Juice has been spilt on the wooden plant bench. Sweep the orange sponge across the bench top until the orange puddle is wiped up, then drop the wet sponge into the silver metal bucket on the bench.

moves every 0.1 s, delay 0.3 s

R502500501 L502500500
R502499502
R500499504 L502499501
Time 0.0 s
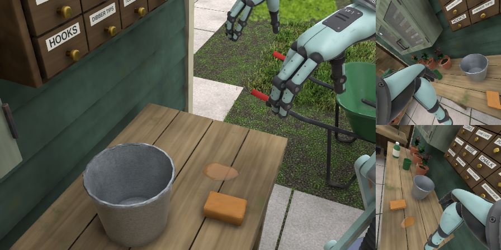C537 R540588457500600500407500463096t515488623i521606624m504606625r487607622e602546544 L544573361500600500593500538096t515512623i521394624m504394625r487393622e621551313

R497500508499501500500
R494501512498501500500
R492503515497501500500e496506502
R490505519496501500500e497510503
R487507522496502501500e497514505
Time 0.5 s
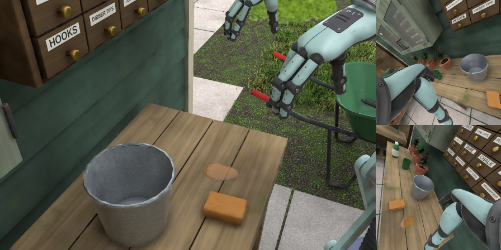C537 R539589459500600499407499464096t515488623i521606624m504606625r487607622e602547544 L544573361500600500593500538096t515512623i521394624m504394625r487393622e621551312

R486511525496502500500e496520506
R486516527496501499500e494526506
R486521526495500499500e493535506
R486526524495499499500e489543502
R486532519495498498500
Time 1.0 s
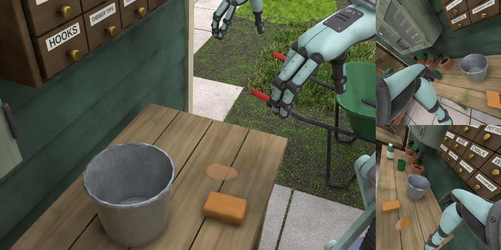C537 R531593468500600492406497466096t515488623i521606624m504606625r487607622e602560550 L544573361500600500593500538096t515512623i521394624m504394625r487393622e621551313

R488538513495496498500
R489544506496495498500e492542492
R490547499496493498500
R492526480492490500500e487499493
R492552479498491499500e483502490
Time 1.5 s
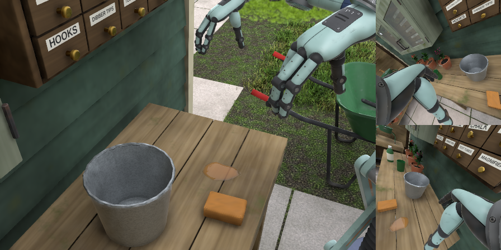C537 R521608476503598482407496463096t515488623i521606624m504606625r487607622e597593551 L544573361500600500593500538096t515512623i521394624m504394625r487393622e621551312

R491563474501490499500e474535476
R494562460500488499500e466561462
R496549447499486500500e463558454
R500545443501485501500e464546451
R505539440502484502500e466537449
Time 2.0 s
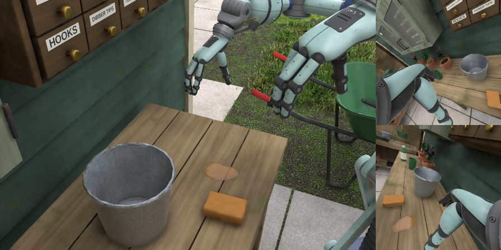C537 R515634465509597479415496448096t515488623i521606624m504606625r487607622e593599548 L544573361500600500593500538096t515512623i521394624m504394625r487393622e621551313

R509533439503484503500e468530449
R511528440503483504500e470523449
R512524443504484505500e473517450
R513520447504485505500e476512451
R514516451504485506500e479508454
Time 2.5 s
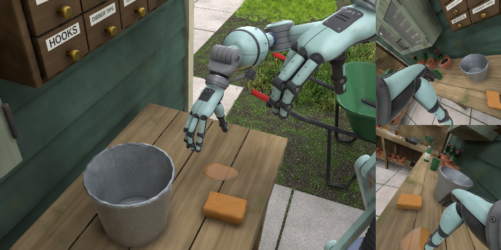C537 R515656434513598485433497426096t515488623i521606624m504606625r487607622e578619528 L544573361500600500593500538096t515512623i521394624m504394625r487393622e621551312

R514512457504486506500e482506458
R513509464504488506500e484503462
R511507471503490505500e487502466
R509505477503492504500e490501472
R507503483502494503500e492500476
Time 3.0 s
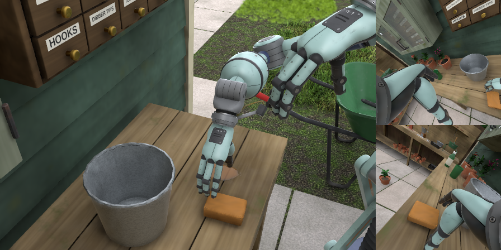C537 R521665408506600496456499410096t515488623i521606624m504606625r487607622e567624508 L544573361500600500593500538096t515512623i521394624m504394625r487393622e621551312

R505502490501496503500
R503499496
hold
R502499501
hold
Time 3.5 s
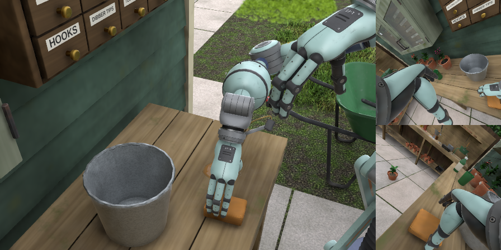C537 R523668399500600500467500406096t515488623i521606624m504606625r487607622e563624498 L544573361500600500593500538096t515512623i521394624m504394625r487393622e621551313

hold
hold
hold
R503498502
hold
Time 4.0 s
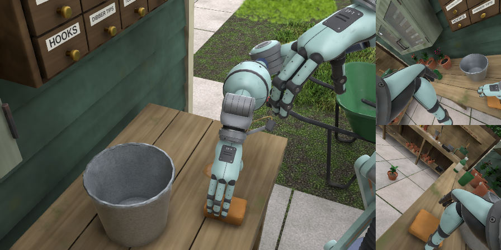C537 R524668398500600500467500406096t515488623i521606624m504606625r487607622e563624498 L544573361500600500593500538096t515512623i521394624m504394625r487393622e621551313

hold
hold
R502505501t500502501i500498501m500498500r500498500
R502512501t500505501i500495501m500494500r500494500
R502521501t500508501i500492501m500491500r500492500
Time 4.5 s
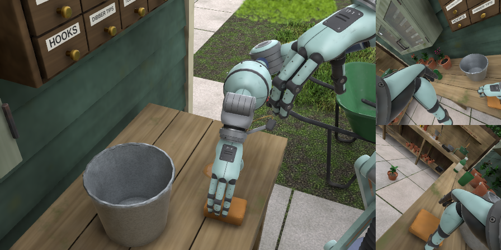C537 R524668399500600500467500406096t515488623i521606624m504606625r487607622e563624499 L544573361500600500593500538096t515512623i521394624m504394625r487393622e621551312

R501526502t500510500i500491500m500490500r500490500
R502524502t500510500i500490500m500490500r500490500
R502516501500500500500t500510500i500490500m500490500r500490500
R502507500t500510500i500490500m500489500r500490500
Rt500511500i500490500m500489500r500489500
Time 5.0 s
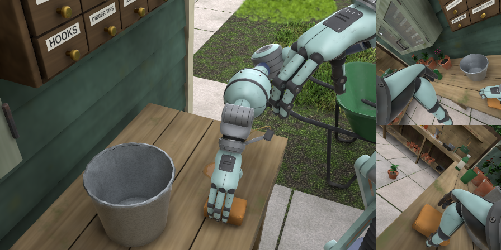C537 R524677399500600500467500406082t515499624i521595625m504595625r488596622e565627498 L544573361500600500593500538096t515512623i521394624m504394625r487393622e621551313

Rt500502500i500499500m500499500r500494500
Rt500507500i500497500m500499500r500495500
Rt500512500i500494500m500498500r500496500
Rt500514499m500496499
Rt500512499i500493499m500496499r500496500
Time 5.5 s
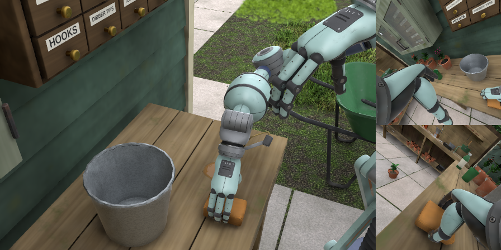C537 R524680399500600500467500406061t515508624i521584625m504584625r488582622e566629498 L544573361500600500593500538096t515512623i521394624m504394625r487393622e621551313

Rt500511498i500493499m500495499r500495500
Rt500511499i500493499m500495500r500495500
Ri500493500m500495500r500495500
Rt500510499
Rt500508499m500496500r500495499
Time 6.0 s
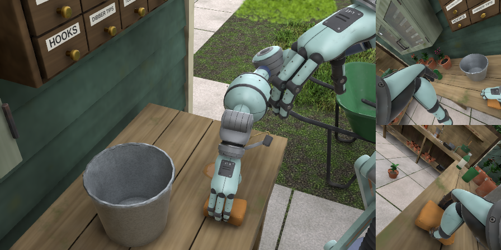C537 R524680399500600500467500406048t516517624i521579625m504580625r487578622e566629498 L544573361500600500593500538096t515512623i521394624m504394625r487393622e621551313

R501497504t500506500i500496500
R500493509t499504500m500498500
R497490518i500497500r500496500
R495490526t499505500
R495497531t499504500i500498500
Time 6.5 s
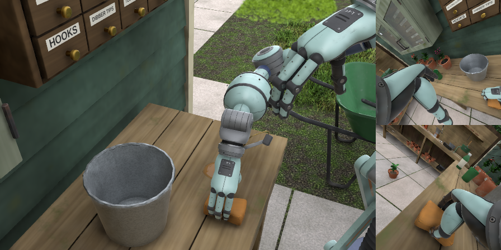C537 R524680400500600500467500406045t516517625i521577626m504577625r487575622e566629498 L544573361500600500593500538096t515512623i521394624m504394625r487393622e621551313

R497507531
R501512530
R504511529t500505499
R508507530i500498499
R511504532m500499500
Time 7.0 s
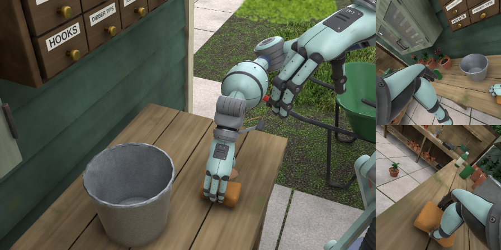C537 R521679414500600500467500406049t516514625i521577626m504577625r487574622e568626509 L544573361500600500593500538096t515512623i521394624m504394625r487393622e621551313

R512503533
R512502534t499506500i500496500
R512502533t499508500i500495500m500498500
R513502533
R511502533501500499500t499507499e507488515
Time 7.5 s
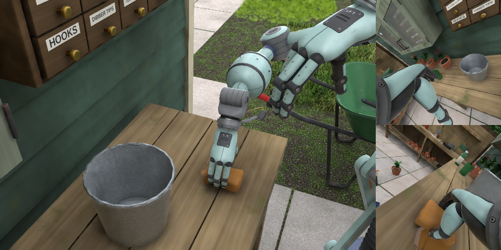C537 R525681429499600500467499406049t516514625i521578625m504578625r487574622e575623522 L544573361500600500593500538096t515512623i521394624m504394625r487393622e621551312

R509502532t499505499i500497499
R500502527i500497500
R490502520t499504500
R483502508t499504500i500497500
R481502495t499504500
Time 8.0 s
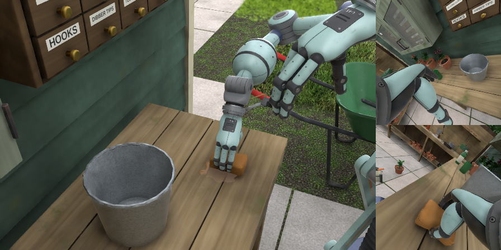C537 R530681445500600500468500405047t516516624i521578625m504577626r487574622e582615535 L544573361500600500593500538096t515512623i521394624m504394625r487393622e621551313

R484501482m500499500
R487501474i500498500
R489501469
R490501467t499508500i500498500
R491501467t499510499i500497499m500499499
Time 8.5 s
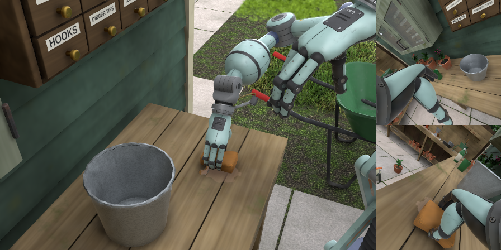C537 R522681444500600500467500406049t516512625i521577625m504576626r487573622e580616532 L544573361500600500593500538096t515512623i521394624m504394625r487393622e621551313

R492500467i500497500
R493500471t500511499i500497500
R495501478t500509499i500498500
R497501487t499507499m500499500
R500500493i500499500
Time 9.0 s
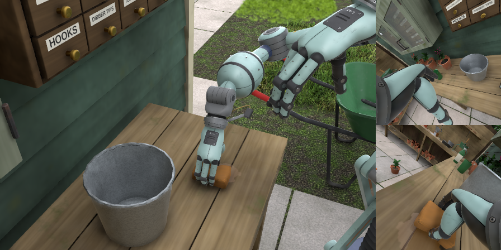C537 R516681428500600501467501406048t516513625i521576625m504576625r487573622e572622519 L544573361500600500593500538096t515512623i521394624m504394625r487393622e621551313

Rt499506500
hold
Ri500499500
R501497499
R501490498499501500500t500509500
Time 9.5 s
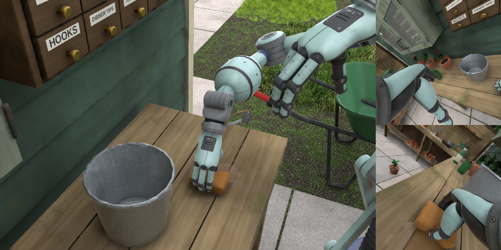C537 R514681424500600500467500406049t516512624i521576625m504576625r487573622e570624514 L544573361500600500593500538096t515512623i521394624m504394625r487393622e621551313

R499477497498502501500t500509499
R496463497497504502500m500499500
R494454496495506504500t499506500
R493450495494509505500t499505500m500499500e492487497
R491448493492511506500
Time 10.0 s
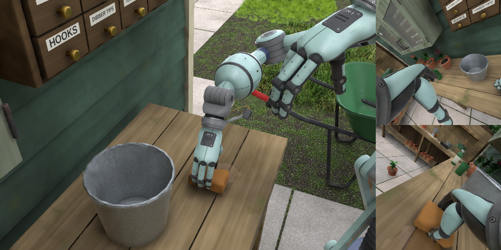C537 R514675423499600499465499406048t516514625i521577626m504577625r487573622e569623514 L544573361500600500593500538096t515512623i521394624m504394625r487393622e621551313

R489447492491512506500
R489448492490513507500
R488448492490513507500
R484453489490513507500
R479459485491512506500
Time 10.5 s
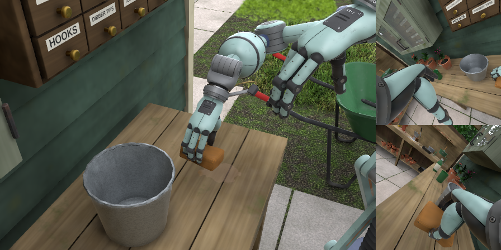C537 R508649419488598487450483415050t516513625i521577626m504577626r487573622e568616517 L544573361500600500593500538096t515512623i521394624m504394625r487393622e621551312

R473470480492511506500
R466480475493509505500
R461492472494508504500
R458498471495507504500
R460503472496506504500e485500449
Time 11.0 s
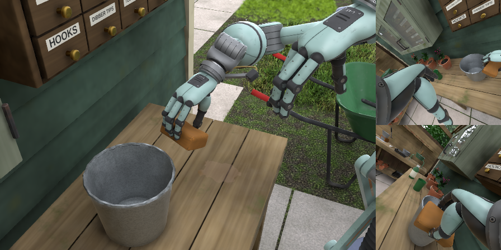C537 R495628411473593475436464432050t516513625i521577626m504577626r487573622e564614512 L544573361500600500593500538096t515512623i521394624m504394625r487393622e621551312

R464504474497504504500
R470504478498503503500
R476504483498503502500
R484502488498503502500
R491502493
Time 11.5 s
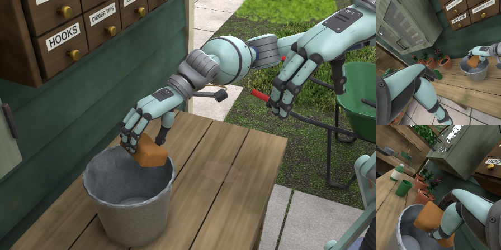C537 R473628396466590471432455442050t516513625i521577626m504577626r487573622e557615491 L544573361500600500593500538096t515512623i521394624m504394625r487393622e621551312

R497500497
hold
hold
R503506502
R503516502t499504500i500501500m500502500r500501500
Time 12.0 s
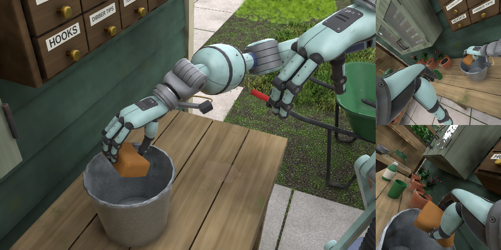C537 R466630391463588471431453445050t516513625i521577626m504577626r487573622e555615481 L544573361500600500593500538096t515512623i521394624m504394625r487393622e621551312

R502529502t499496500i500508500m500509500r500511500
R503536501t499489500i500515500m500515500r501517500
R503533502t500488499i500514499m500514499r501517499
R504522501t500491499r500512499
R503510501i500503500m500503500r500505499
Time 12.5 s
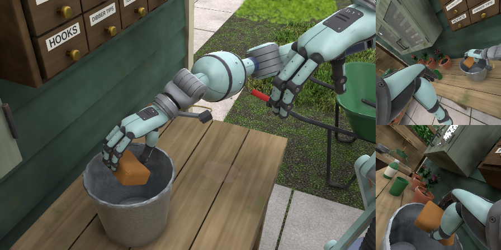C537 R466638392463588471431453445059t515509625i521583626m504584626r487581622e557618481 L544573361500600500593500538096t515512623i521394624m504394625r487393622e621551312

Rt500499500
hold
R504499500
hold
R503498501t500498500i500502500m500502500r500502500
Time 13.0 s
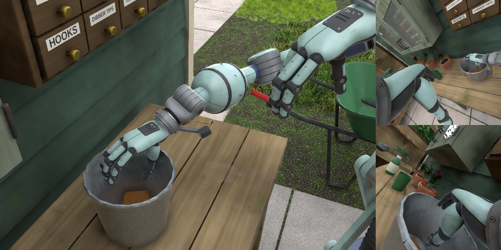C537 R466647392463588471431453445081t515499624i521595626m504595625r488595621e559622480 L544573361500600500593500538096t515512623i521394624m504394625r487393622e621551312

R503492501t500495500i500505500m500505500r500506500
R504484502t500492500i500508500m500508500r500508500
R506470503t500491499i500508499m500510500r500507500
R507460505i500505499r500506500
R512459508e493482503
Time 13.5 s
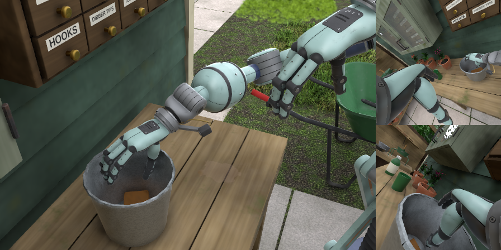C537 R466645392463588471431453445088t515495624i521599626m504598626r488599621e558622481 L544573361500600500593500538096t515512623i521394624m504394625r487393622e621551312

R518465513i500501500
R527477522
R535487528
R542495534
R545497536499500500500
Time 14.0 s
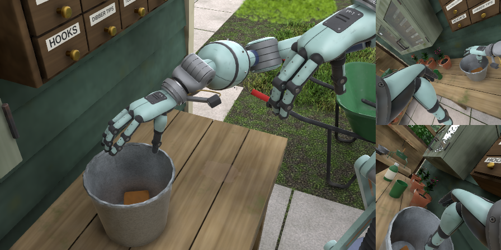C537 R472627396463588471431453445096t515488623i521605624m504607626r488606621e557616487 L544573361500600500593500538096t515512623i521394624m504394625r487393622e621551312

R544499535
R540499532
R534499527e512496526
R527500521
R518500515
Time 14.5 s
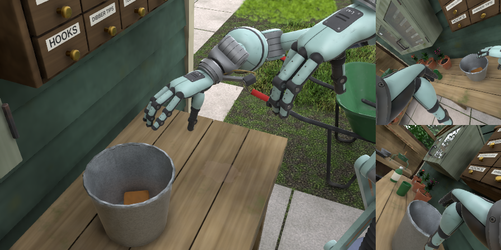C537 R493624413462588470431452446096t515488623i521604625m504607626r488606621e565619509 L544573361500600500593500538096t515512623i521394624m504394625r487393622e621551313

R511500509
R506499505
hold
hold
hold
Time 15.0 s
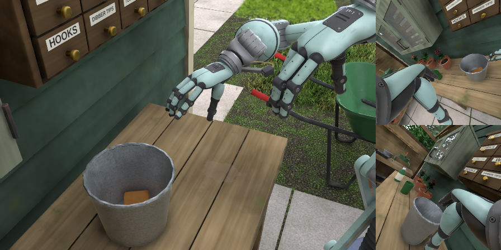C537 R503624421462588470431452445096t515488623i521604625m504607626r488606621e572617523 L544573361500600500593500538096t515512623i521394624m504394625r487393622e621551313

hold
hold
hold
hold
hold
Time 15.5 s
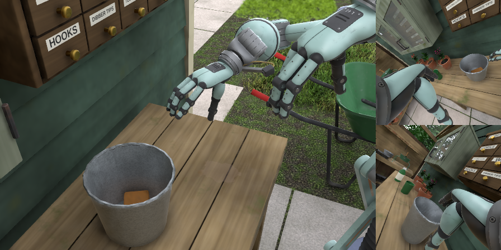C537 R503624422463588470431452445096t515488623i521604625m504607626r488606621e572616523 L544573361500600500593500538096t515512623i521394624m504394625r487393622e621551313

hold
hold
hold
hold
hold
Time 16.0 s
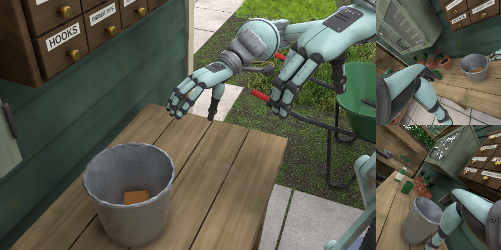C537 R503624422463588470431452445096t515488623i521604625m504607626r488606621e572616523 L544573361500600500593500538096t515512623i521394624m504394625r487393622e621551313

hold
hold
hold
hold
hold
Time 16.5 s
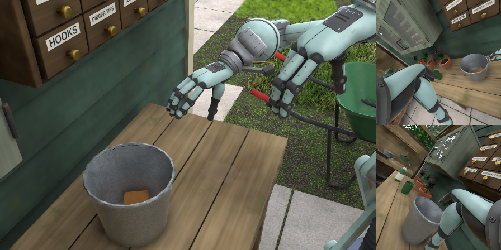C537 R503624422463588470431452445096t515488623i521604625m504607626r488606621e572616523 L544573361500600500593500538096t515512623i521394624m504394625r487393622e621551313

done
